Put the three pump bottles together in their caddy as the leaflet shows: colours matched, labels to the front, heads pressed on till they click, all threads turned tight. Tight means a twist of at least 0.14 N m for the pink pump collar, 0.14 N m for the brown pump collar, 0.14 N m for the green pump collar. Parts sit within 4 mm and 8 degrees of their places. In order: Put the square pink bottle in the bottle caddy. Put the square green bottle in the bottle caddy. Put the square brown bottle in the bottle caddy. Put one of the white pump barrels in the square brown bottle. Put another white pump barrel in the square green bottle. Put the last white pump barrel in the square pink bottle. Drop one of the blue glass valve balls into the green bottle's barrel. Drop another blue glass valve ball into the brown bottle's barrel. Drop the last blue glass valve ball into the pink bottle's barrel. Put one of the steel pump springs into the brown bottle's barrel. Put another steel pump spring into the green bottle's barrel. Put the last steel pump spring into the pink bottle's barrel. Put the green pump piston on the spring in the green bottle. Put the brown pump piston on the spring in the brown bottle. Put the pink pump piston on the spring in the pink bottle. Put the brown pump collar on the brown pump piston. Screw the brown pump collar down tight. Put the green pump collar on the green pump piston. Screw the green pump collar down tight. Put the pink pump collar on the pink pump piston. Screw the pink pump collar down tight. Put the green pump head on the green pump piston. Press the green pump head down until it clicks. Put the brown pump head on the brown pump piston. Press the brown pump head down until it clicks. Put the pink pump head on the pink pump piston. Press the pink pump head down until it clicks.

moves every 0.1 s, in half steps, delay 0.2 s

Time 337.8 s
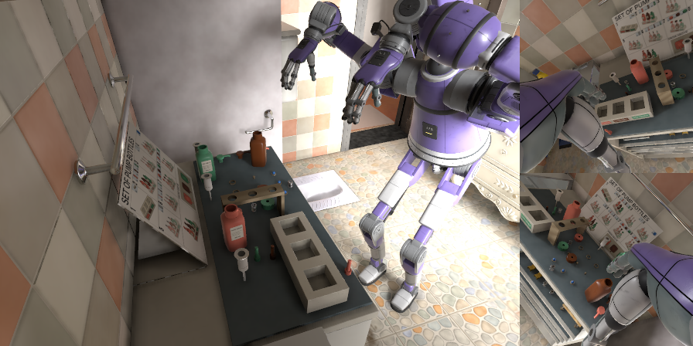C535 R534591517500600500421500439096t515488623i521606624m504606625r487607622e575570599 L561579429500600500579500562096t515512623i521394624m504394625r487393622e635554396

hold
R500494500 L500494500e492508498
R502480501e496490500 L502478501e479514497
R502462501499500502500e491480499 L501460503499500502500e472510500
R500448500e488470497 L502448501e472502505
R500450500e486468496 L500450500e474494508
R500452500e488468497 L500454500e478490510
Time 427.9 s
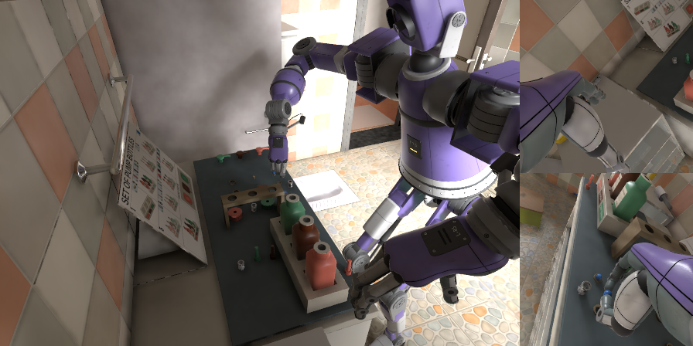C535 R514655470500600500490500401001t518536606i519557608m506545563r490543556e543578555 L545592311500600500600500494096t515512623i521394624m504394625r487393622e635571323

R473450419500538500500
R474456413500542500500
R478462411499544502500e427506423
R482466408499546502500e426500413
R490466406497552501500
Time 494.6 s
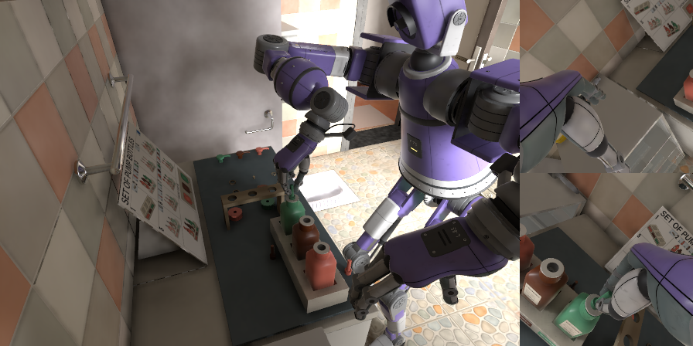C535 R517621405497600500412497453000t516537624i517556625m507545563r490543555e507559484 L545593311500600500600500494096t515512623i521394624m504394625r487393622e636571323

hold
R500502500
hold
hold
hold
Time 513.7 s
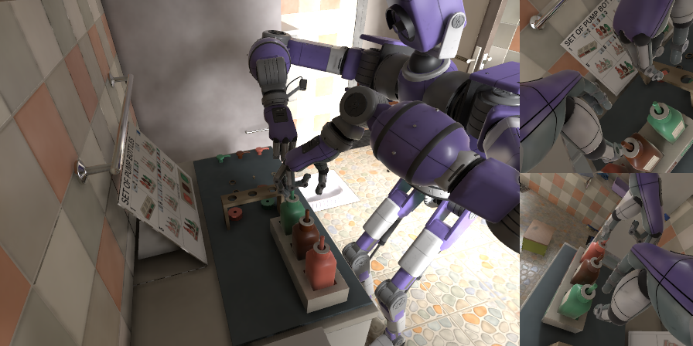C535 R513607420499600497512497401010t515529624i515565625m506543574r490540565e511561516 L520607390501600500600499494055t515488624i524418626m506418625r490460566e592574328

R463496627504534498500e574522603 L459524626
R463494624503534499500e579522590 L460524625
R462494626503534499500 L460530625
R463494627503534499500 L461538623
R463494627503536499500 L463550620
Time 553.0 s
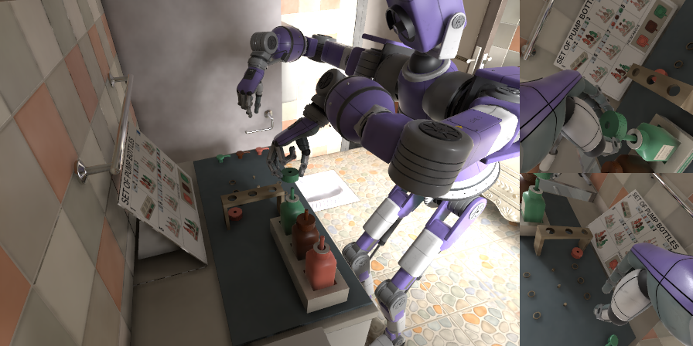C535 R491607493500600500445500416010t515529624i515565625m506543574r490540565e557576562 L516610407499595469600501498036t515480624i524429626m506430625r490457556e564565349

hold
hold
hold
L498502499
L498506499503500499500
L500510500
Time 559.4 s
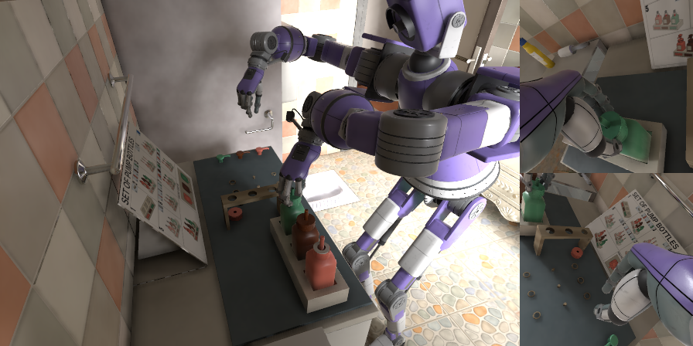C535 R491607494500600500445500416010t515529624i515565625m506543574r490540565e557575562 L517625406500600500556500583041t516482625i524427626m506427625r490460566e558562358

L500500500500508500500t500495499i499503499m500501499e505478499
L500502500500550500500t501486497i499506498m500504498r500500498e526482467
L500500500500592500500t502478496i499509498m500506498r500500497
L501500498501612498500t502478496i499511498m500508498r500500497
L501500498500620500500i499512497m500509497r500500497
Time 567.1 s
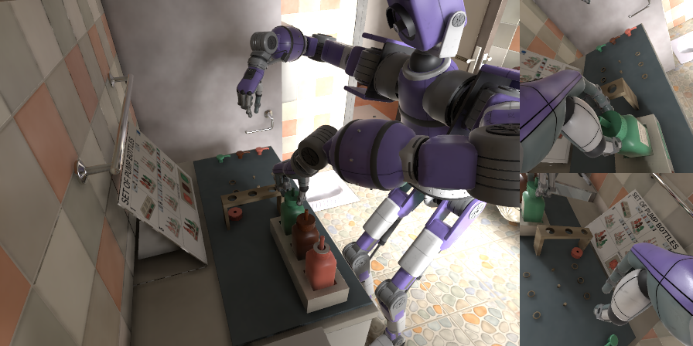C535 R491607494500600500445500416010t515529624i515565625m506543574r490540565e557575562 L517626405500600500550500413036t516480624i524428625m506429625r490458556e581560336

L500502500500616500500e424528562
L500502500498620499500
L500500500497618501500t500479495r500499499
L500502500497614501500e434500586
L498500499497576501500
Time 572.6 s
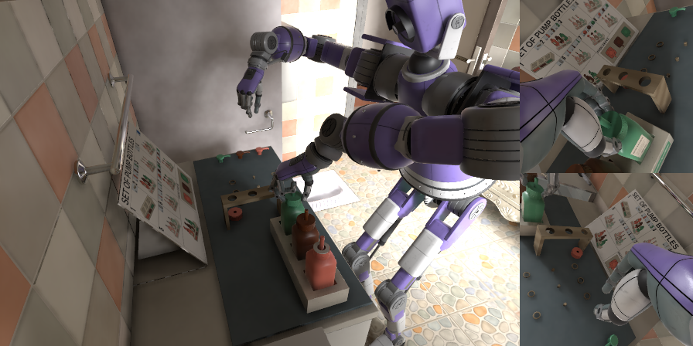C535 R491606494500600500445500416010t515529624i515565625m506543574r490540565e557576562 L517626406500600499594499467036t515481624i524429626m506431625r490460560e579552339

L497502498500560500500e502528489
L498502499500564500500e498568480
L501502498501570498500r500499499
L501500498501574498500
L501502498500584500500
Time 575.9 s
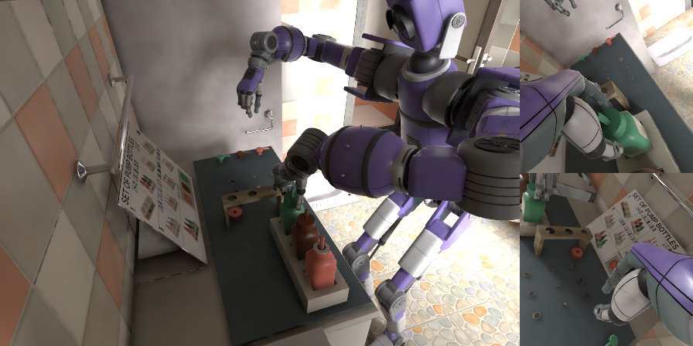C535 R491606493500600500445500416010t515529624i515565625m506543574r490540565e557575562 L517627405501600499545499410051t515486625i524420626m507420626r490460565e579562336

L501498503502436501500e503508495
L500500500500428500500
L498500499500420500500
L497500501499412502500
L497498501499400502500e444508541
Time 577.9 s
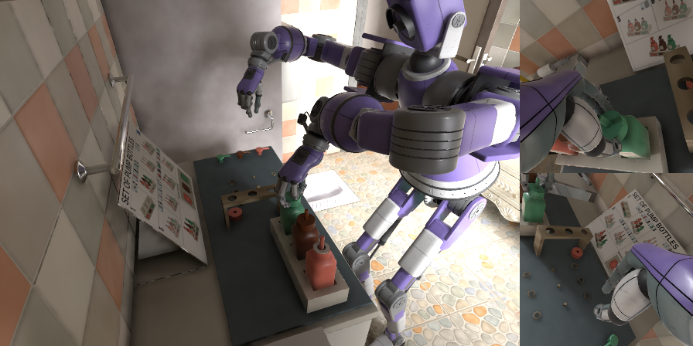C535 R491607494500600500445500416010t515529624i515565625m506543574r490540565e557575562 L517627406500600500575500566040t515482625i524427626m507427626r490460566e562558354

L500500500500508500500t501485497i499507498m499504498r500500497
L500500500500546500500t502477495i499510498m499507497e528492468
L498500499500586500500i499511497m500509497r500500497
L501500498500606500500t501479495i499512497r500500497e573498427
L501500498500610500500r500500497
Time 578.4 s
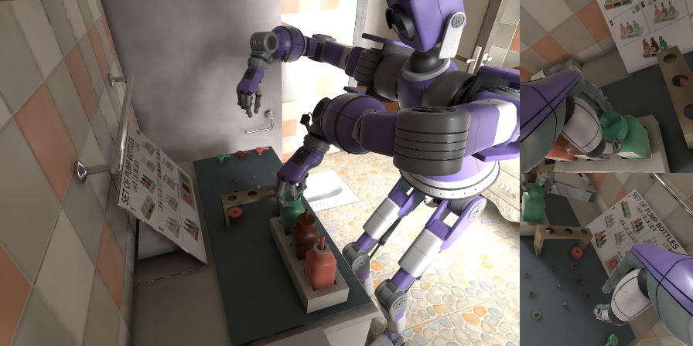C535 R491607494500600500445500416010t515529624i515565625m506543574r490540565e557575562 L517627406500600500584500554037t515481624i524429626m506430625r490460564e564558351

L502500501502604501500r500500497e564494449
Re502498501 L502502501503594499500r500500497e546478473
L501500498501586498500
L501500498502574501500r500499498
L498500499502566501500
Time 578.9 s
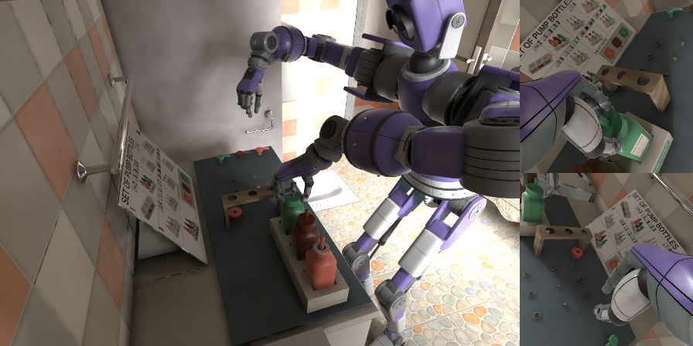C535 R491606494500600500445500416010t515529624i515565625m506543574r490540565e557575562 L517627406501600499593499464036t515480624i524429625m506430625r490460559e580556337

L498500499500566500500e496550491
L498500499501574498500r500499499e491590488
L501502498501584498500e478602501
L501502498500594500500
L500502500500602500500r500499499
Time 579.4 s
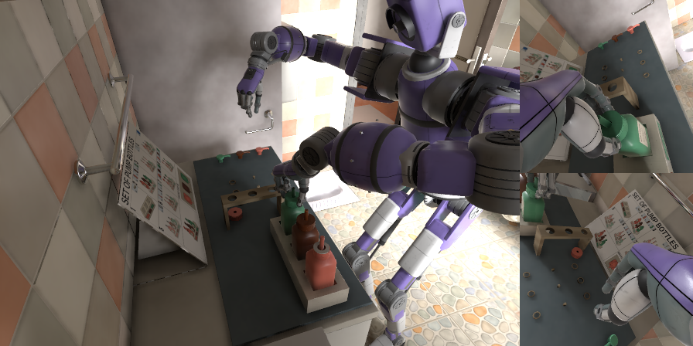C535 R491607494500600500445500416010t515529624i515565625m506543574r490540565e557575562 L517627406500600499552499415036t515480624i524429625m507430625r490458557e581564335

L500502500500596500500
L500502500500572500500
L498500499497550501500
L500500500497542501500
L500502500498542499500e470494531
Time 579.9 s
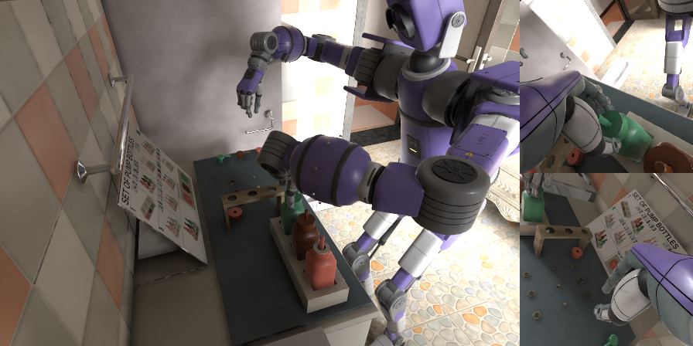C535 R491607494500600500445500416010t515529624i515565625m506543574r490540565e557575562 L517627406500600501473501404036t515480624i524429625m507430625r490457556e569577344

L498502499498542499500
L499500497497544501500
L501500498497544501500e474490533
L501500498498536499500t494479495i499513497m500507498
L501500498500520500500
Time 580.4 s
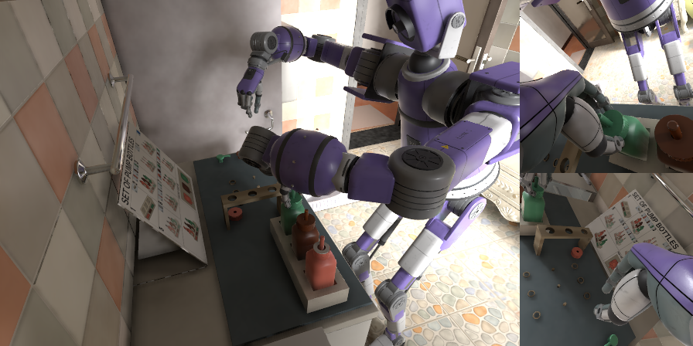C535 R491607494500600500445500416010t515529624i515565625m506543574r490540565e557575562 L517627406500600501441501419036t520480624i524428625m506431625r490457556e561577352

Lt491480495
L500500500500500500500
hold
Lt490480495
hold
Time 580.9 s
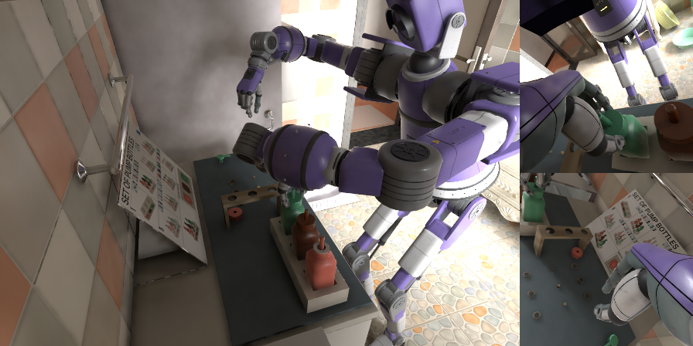C535 R491607494500600500445500416010t515529624i515565625m506543574r490540565e557575562 L517627406500600501427501432035t521480624i524428625m505431625r490457556e559576356

Lt489480495
Lt492481496m501506498
Lt495491498i500506499m501503499
Lt501500500i500499500m499500500
Lt501501500m500499500
Lt500501500i500499500m500498500
Lt500502500i500498500m500498500
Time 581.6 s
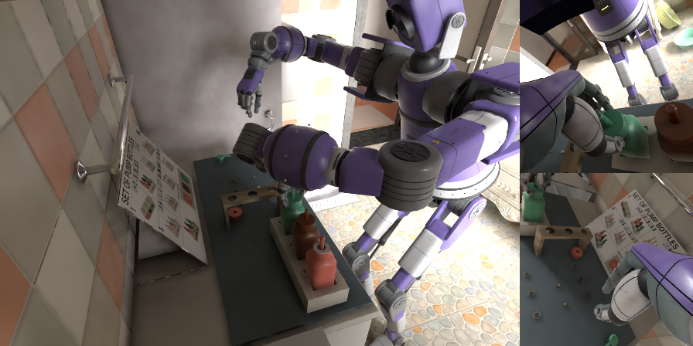C535 R491607494500600500445500416010t515529624i515565625m506543574r490540565e557575562 L517627406500600501427501431038t520481624i524427626m505430625r490457556e559576355

Lt500503500i500497500m500497500
L500484500500498500500t498507500i500492500m500490500r500502504
L497460501502496501500t496505500m501491500r500503506
L483456513505474507500t496503500i500496500r500503507
L463476532510444515500r500501506e520492474
L448496546513420521500t498500500m500499500e527500465
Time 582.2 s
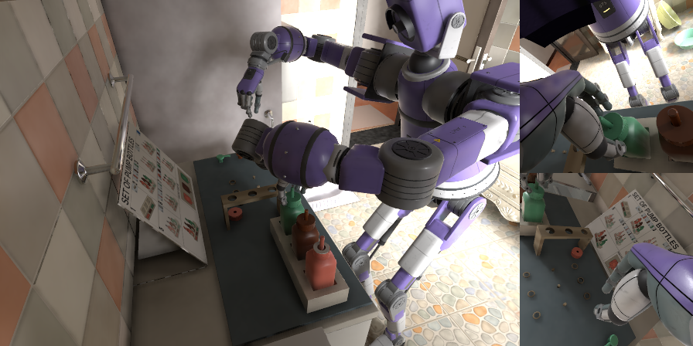C535 R491607494500600500445500416010t515529624i515565625m506543574r490540565e557575562 L517623406500600501428501431053t518488624i524419626m505420625r490459559e559574355

L439508553513410526500e531500463
L442510552509412528500e523490472
L448508550505418528500r500500501e511470488
L451506548501426526500e497442510
L455508546499434522500e482432531
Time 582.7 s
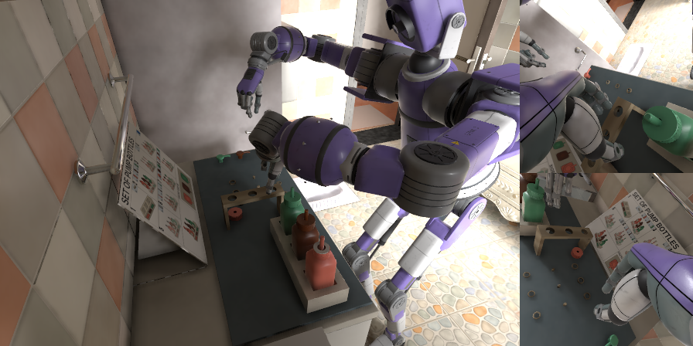C535 R491607493500600500445500416010t515529624i515565625m506543574r490540565e557576562 L503622417479598501488499401055t515488624i524418626m506418625r490460565e564572348

L463508541495442520500e472466539
L463508541493444519500e466512543
L452510546490434522500e448544569
L436516558484416523500
L434542561482414522500e432554648
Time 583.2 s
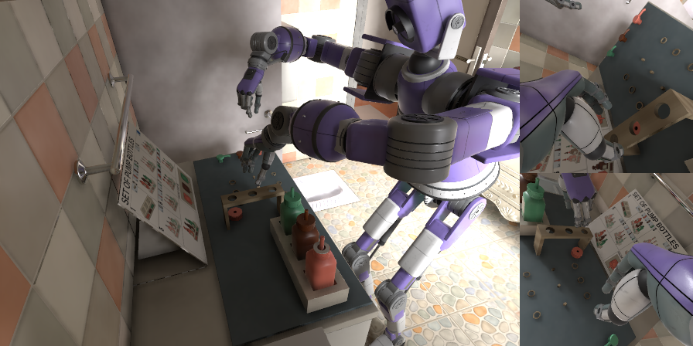C535 R491607494500600500445500416010t515529624i515565625m506543574r490540565e557576562 L491624428466592480546498411055t515488624i524418626m506418625r490460566e559564356

L441572558481424521500e451594659
L466594535486452513500e483620613
L489600515493480505500e507620560
L500584500e517598522
L501560498498500503500e517570510
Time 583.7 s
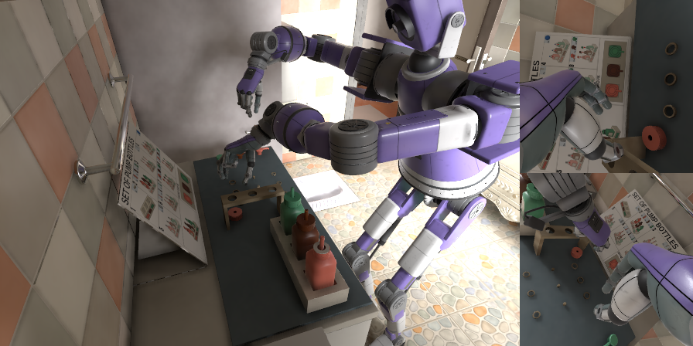C535 R491607494500600500445500416010t515529624i515565625m506543574r490540565e557575562 L477637440476582448591499458055t515488624i524418626m506418625r490460566e546584389

L500534500e510538506
hold
hold
hold
L502514489e508518493
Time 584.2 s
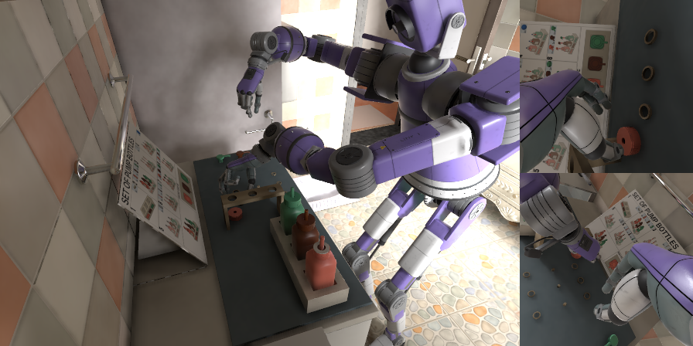C535 R491606494500600500445500416010t515529624i515565625m506543574r490540565e557576562 L476651440476581446592500460055t515488624i524418626m506418625r490460566e549599392

L502526480e514532487
L502526480e512528486
L502518485
L501516487
L499516486
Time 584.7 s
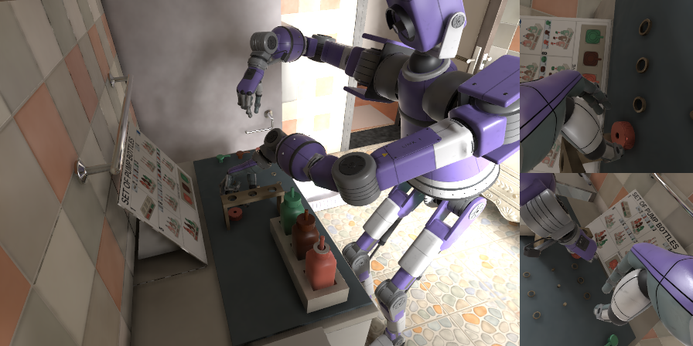C535 R491607494500600500445500416010t515529624i515565625m506543574r490540565e557576562 L477655436476581446592500460055t515488624i524418626m506418625r490460566e551604390

L495516485
L493516484
L494514487
L495514488
L498510492
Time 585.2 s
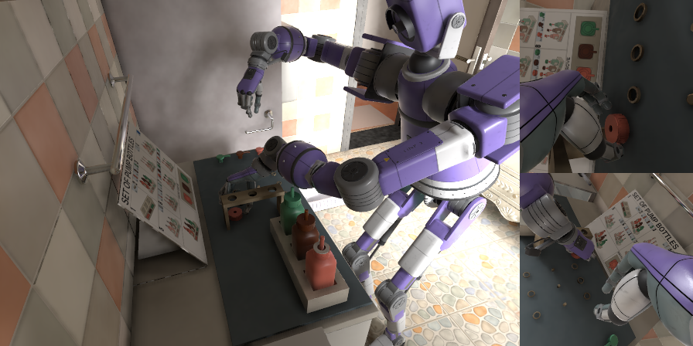C535 R491607494500600500445500416010t515529624i515565625m506543574r490540565e557576562 L476659433476581446592500460055t515488624i524418626m506418625r490460566e552606388

hold
L500500500
hold
Lt500497500i500503500m500502500
Lt500495500i500505500m500505500
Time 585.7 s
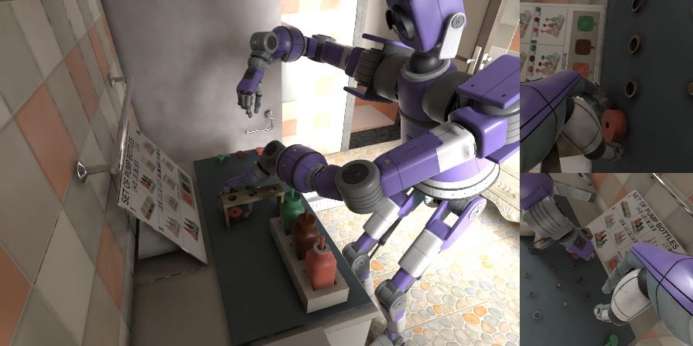C535 R491607494500600500445500416010t515529624i515565625m506543574r490540565e557576562 L475661431476581446592500460055t515488624i524418626m506418625r490460566e553607387

Lt500495500i500505500
Lt500496500i500505500m500505500
Lt500496500i500506500m500505500
Lt500496500i500506500m500505500
Lt500496500i500506500m500505500
Lt500501500i500501499m500505500
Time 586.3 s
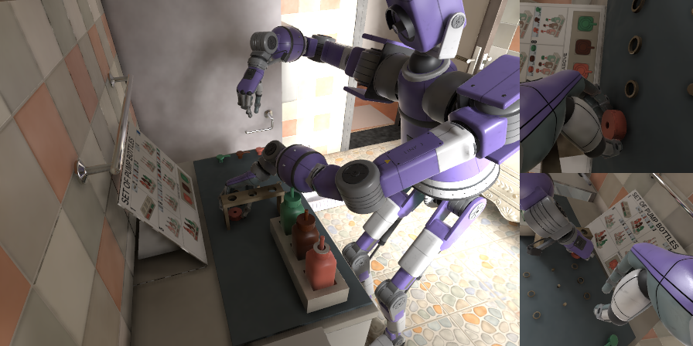C535 R491607494500600500445500416010t515529624i515565625m506543574r490540565e557576562 L475661431476581446592500460042t515482624i524426626m506425625r490460566e553607387

Lm500505500
Lt500493499i499505499m500501499
Lt501481496i499510498m500504498r500500497
Lt502472493i499514497m500508496
Lt503472493i498514497m500510497r500500497
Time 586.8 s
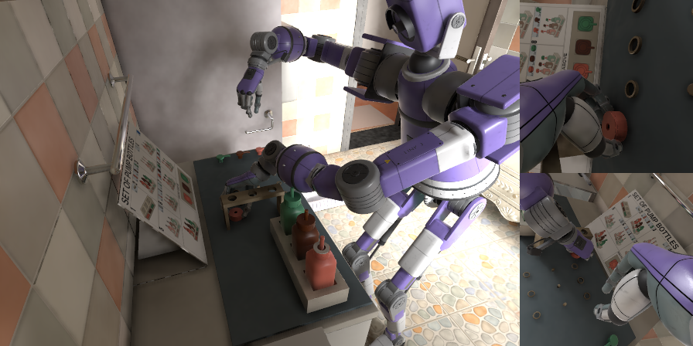C535 R491607494500600500445500416010t515529624i515565625m506543574r490540565e557576562 L475661431476581446592500460039t515483625i524428625m506430625r490460566e553607387

L501494505i498515497r500500497
L504486509m500510497r500500497
L505482512t503475493i498516496r500500497
L505482515i497517495r500500497
L505484515
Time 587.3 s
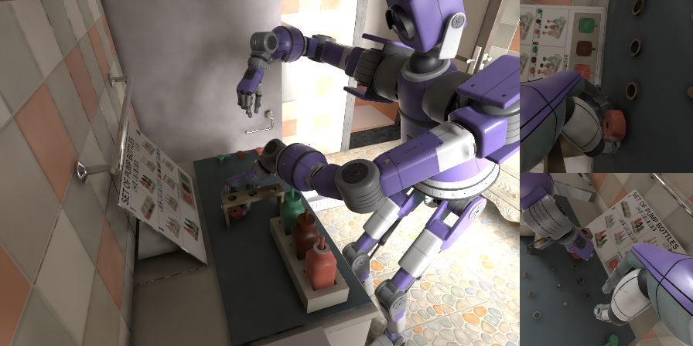C535 R491607494500600500445500416010t515529624i515565625m506543574r490540565e557576562 L476659432476581446592500460034t514479624i525427626m506431625r490460561e553606388

L504482516t504476494r500499498
L502480517
L498474520
L496454519t504475493i498517496r500499499
L496430519e486462508
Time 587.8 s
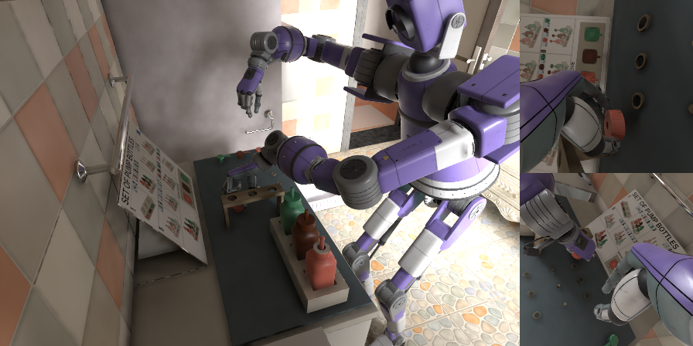C535 R491607494500600500445500416010t515529624i515565625m506543574r490540565e557576562 L477655436476581446592500460034t514479624i524428626m506432624r490459557e552605390

L498408511e483450497
L503392499500502500500m500508497r500499499e484442484
L515390479500506500500e488428456
L528392461500512500500e500438433
L543414437499518497500
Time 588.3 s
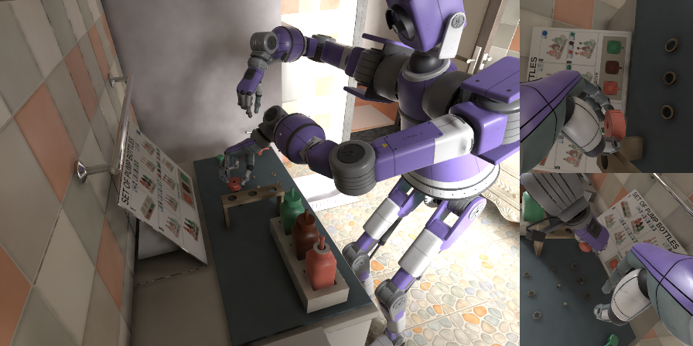C535 R491607494500600500445500416010t515529624i515565625m506543574r490540565e557576562 L476638440476581446591500460034t515479624i525428626m506432624r490458557e548595390

L556432419499522497500
L563452407500526500500
L567468405500530500500
L569484401499530497500
L570494400499530497500e601496383
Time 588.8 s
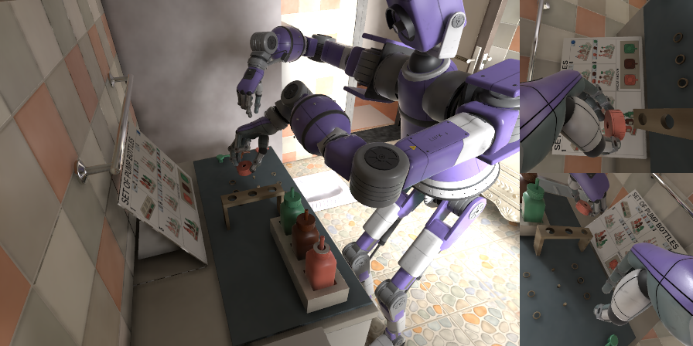C535 R491607494500600500445500416010t515529624i515565625m506543574r490540565e557575562 L488613423466581452583501444034t515479624i525428626m506432624r490457556e554585364

L570502400501530498500e617496390
L570504400501530498500e632496401
L572504396501530498500e643492417
L572504396501530498500e653486432
L568504399500530500500e650480453
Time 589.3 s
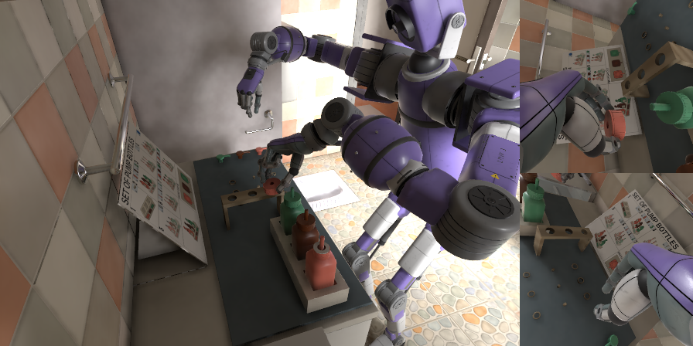C535 R491607494500600500445500416010t515529624i515565625m506543574r490540565e557576562 L505611400455581462565500424034t515479624i525428626m506432624r490457556e583584334

L567504400500530500500t504476493i497518495
L563504407501528498500
L554504418501524498500
L534512446500516500500
L518520469500508500500
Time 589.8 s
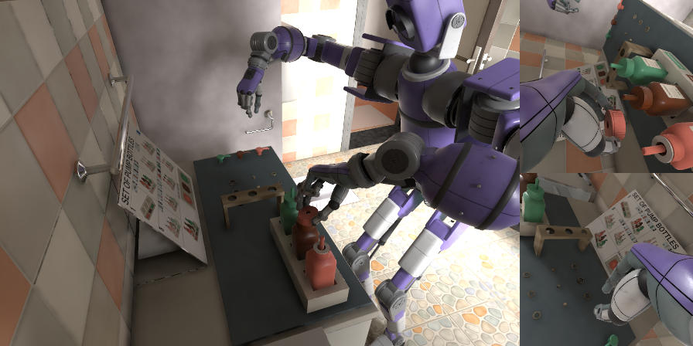C535 R491607494500600500445500416010t515529624i515565625m506543574r490540565e557576562 L525611371446581477540500408034t515479624i525428626m506432624r490457556e621579322

L506514485
L503506495
hold
hold
hold
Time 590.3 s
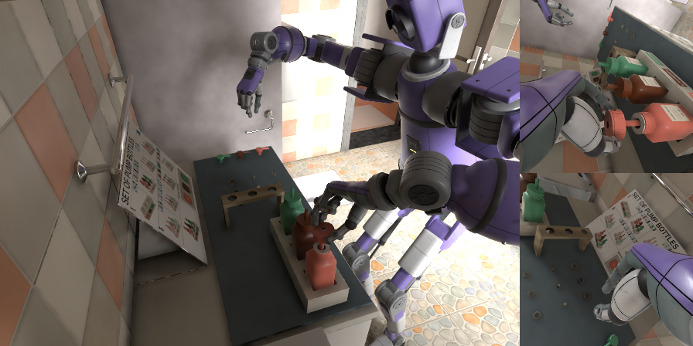C535 R491607494500600500445500416010t515529624i515565625m506543574r490540565e557576562 L530614364444580481532500405034t515479624i525428626m506432624r490457556e631579323

L498506499
L497510501499500502500
L499512502500500504500
L501512503
L502512501
L500510500
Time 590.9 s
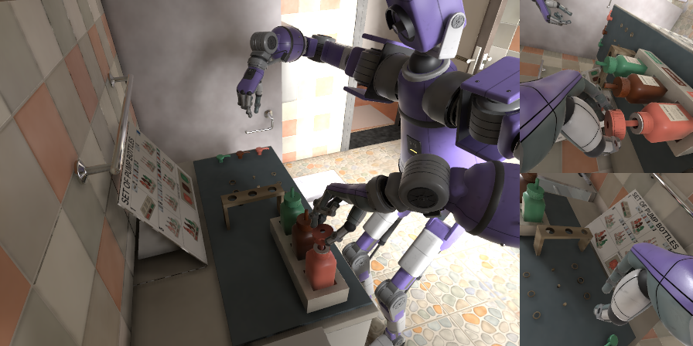C535 R491607494500600500445500416010t515529624i515565625m506543574r490540565e557576562 L529615364443580481532500405034t515479624i525428626m506432624r490457556e631579323

L500512500t503476494i497519495m500507498
L500512500
L500512500
L500510500
L500512500
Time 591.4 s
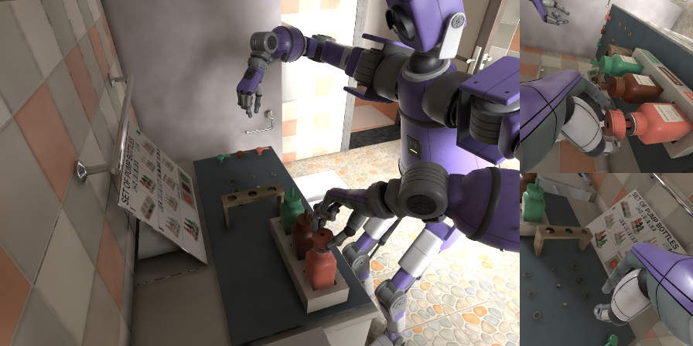C535 R491607494500600500445500416010t515529624i515565625m506543574r490540565e557576562 L530619364442579481532501405034t515479624i525428626m506432625r490457556e631580323

L500512500
L500512500
L500512500
L500508500
L500500500
